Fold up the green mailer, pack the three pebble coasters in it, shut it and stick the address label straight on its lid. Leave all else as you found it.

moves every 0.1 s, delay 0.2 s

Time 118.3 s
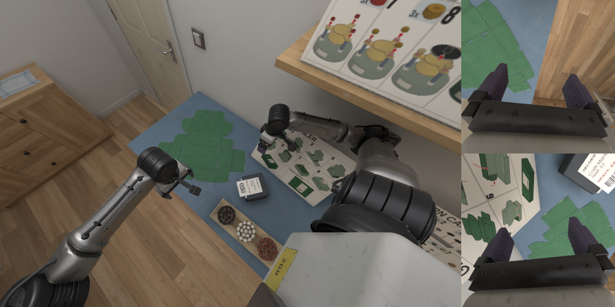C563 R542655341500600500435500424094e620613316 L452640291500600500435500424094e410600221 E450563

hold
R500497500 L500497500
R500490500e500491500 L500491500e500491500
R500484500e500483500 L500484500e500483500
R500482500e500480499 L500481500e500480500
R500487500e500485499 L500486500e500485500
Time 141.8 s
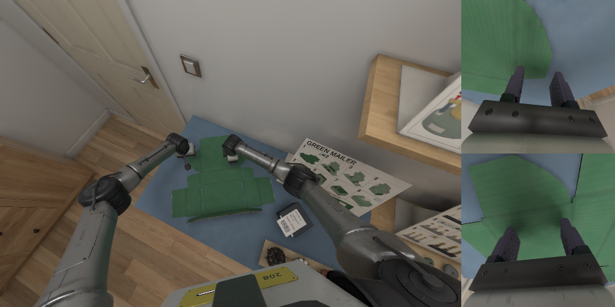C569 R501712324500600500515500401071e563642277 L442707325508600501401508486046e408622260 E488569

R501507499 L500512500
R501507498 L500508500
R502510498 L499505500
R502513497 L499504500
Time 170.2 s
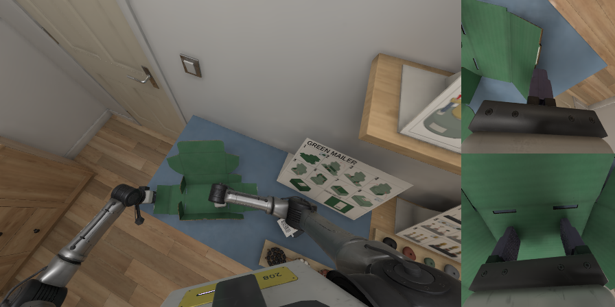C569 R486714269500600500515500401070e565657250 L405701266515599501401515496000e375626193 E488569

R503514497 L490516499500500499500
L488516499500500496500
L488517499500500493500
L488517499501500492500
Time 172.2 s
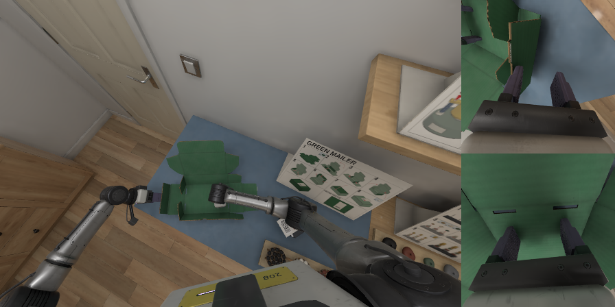C569 R486714269500600500515500401070e565657250 L413694266554584502416554497058e374625191 E488569

L532502500500500489500
L533504500500500491500
L533505500500500494500
L532504500500500497500
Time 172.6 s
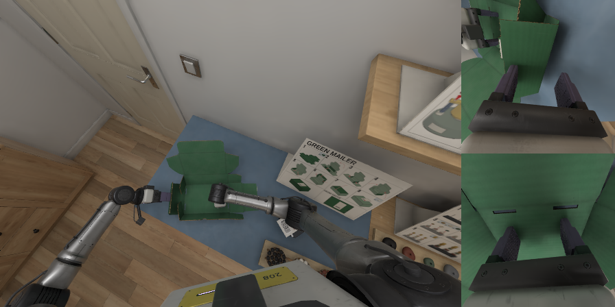C569 R486714269500600500515500401070e565657250 L426693267567575502426567497064e378630191 E488569

L530503500
L529503499500500502500
L524503499500500504500
L520502499500500505500
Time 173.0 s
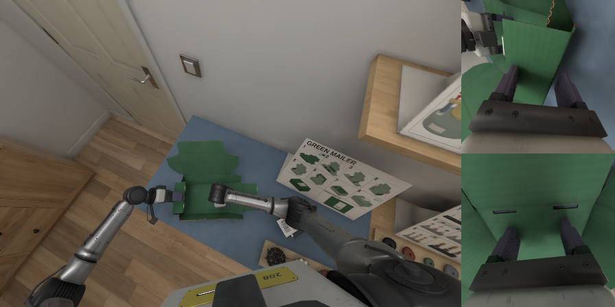C569 R486714269500600500515500401070e565657250 L439695268570572503428570497065e383635193 E488569

L511502499500500504500
L505501499
hold
hold
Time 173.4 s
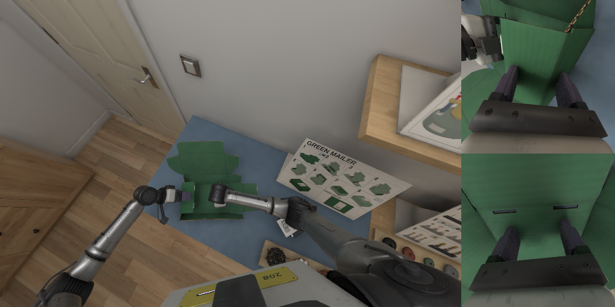C569 R486714269500600500515500401070e565657250 L445695268565576503424565497065e385637194 E488569

L495498498
L487495498499500500495
L478492498499500501500
L472490498500500503489
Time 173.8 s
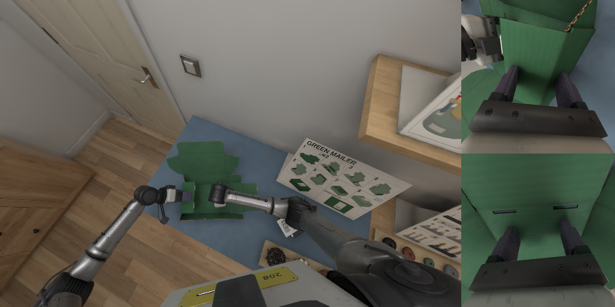C569 R486714269500600500515500401070e565657250 L444694268565576503424565497065e383635194 E488569

L467490497500500505500
L462491497500500507492
L458492498500500510500
R502512497500500500489 L458490498499500513500
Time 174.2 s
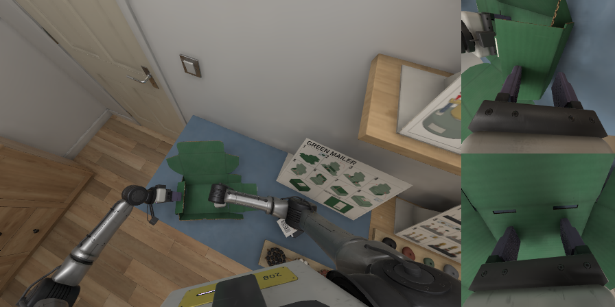C569 R486714269500600500515500401070e565657250 L432690267561579503421562497049e377628192 E488569

R501506498 L467483499499500517500
R501499499500500500475 L481476500499500521500
R502494500 L501472502499500522500
R505491501500500500468 L518472504499500521500
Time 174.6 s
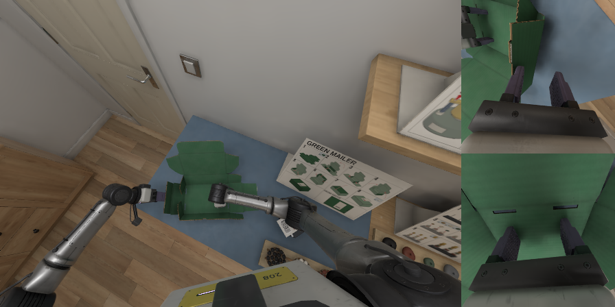C569 R486714269500600500515500401069e565657250 L417684267544590502410544496046e370619192 E488569

R507491502 L531483507500500517500
R508492501500500500479 L538495508500500513500
R509493500500502501500 L542503507499500509500
R512493501499505501490 L543505508499501507500
